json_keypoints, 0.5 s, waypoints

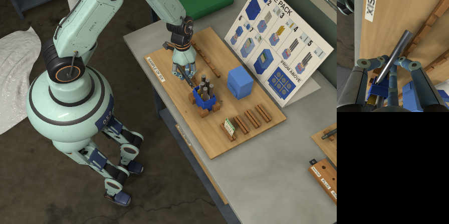R 317 251 860, 12 -13 -98, 74 67 1, 6, tips 0 -19 147, 6 4 146, -5 4 146. Base. Camera 619 -594 2067, -22 47 -86, 94 34 -6
{"arm": {"points": [302.7, 266.7, 978.5, 307.9, 242.7, 860.3, 326.9, 259.8, 860.4], "thumb": [0.0, -18.9, 146.8], "index": [6.3, 3.9, 146.0], "middle": [-4.6, 3.9, 146.1]}, "base": [0.0, 0.0, 0.000]}

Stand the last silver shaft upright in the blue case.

{"arm": {"points": [331.0, 271.8, 987.0, 326.4, 259.7, 867.2, 347.6, 265.9, 867.8], "thumb": [0.0, -4.9, 140.4], "index": [-9.4, -5.2, 135.4], "middle": [10.7, -6.0, 135.0]}}
